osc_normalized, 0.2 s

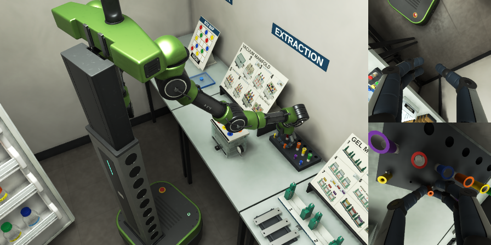R 591 -468 857, 3 -17 -98, 18 -97 18, 12, tips 0 -13 146, 12 19 146, -12 13 147. L 203 481 946, 7 -12 -99, -50 86 -14, 22, tips 0 20 146, 12 -19 146, -12 -18 146. Base. Camera -482 -950 2148, 45 54 -71, 72 -69 -7

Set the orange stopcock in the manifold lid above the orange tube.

[-0.001, -0.003, 0.038, 0.000, 0.001, -0.014, 0.84, 0.000, 0.000, 0.000, 0.000, 0.000, 0.000, 0.000, 0.000, 0.000, 0.000, 0.000, 0.000, 0.000, 0.000, 0.000, 0.65, 0.000, 0.000, 0.000, 0.000, 0.000, 0.000, 0.000, 0.000, 0.000, 0.000, 0.000, 0.000]
